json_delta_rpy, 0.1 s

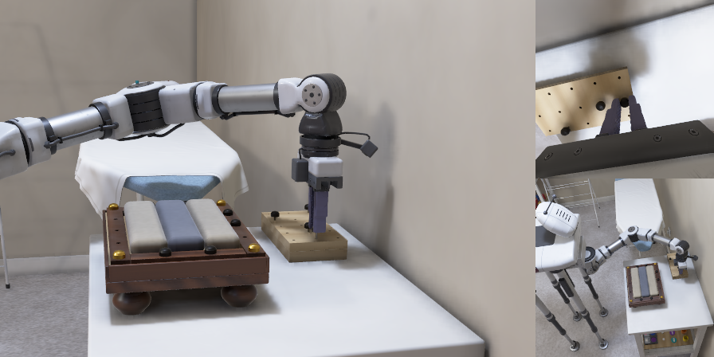R 831 -72 63, 0 0 -100, 0 -100 0, 15. Base. Camera 464 -1185 384, 24 95 -20, 97 -24 2

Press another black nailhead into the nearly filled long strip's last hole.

{"arm": {"position": {"x": -4.4, "y": -4.2, "z": 9.8}, "grip": 0.00}}
